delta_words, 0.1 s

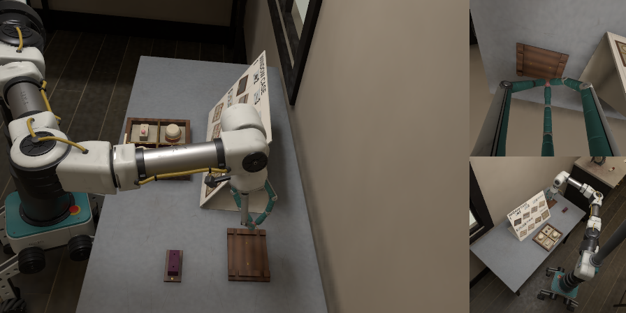R 138 792 622, 22 98 -1, 26 -5 96, 9, tips 0 -12 199, 9 5 199, -9 5 199. Base. Camera 1707, 8 68 73, 99 -12 0

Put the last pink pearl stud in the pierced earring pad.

R left 70 up 1 away 19 tipaway 4 cw 2 tipleft 4 close 9t500504499i495497498m506496498 B500500500
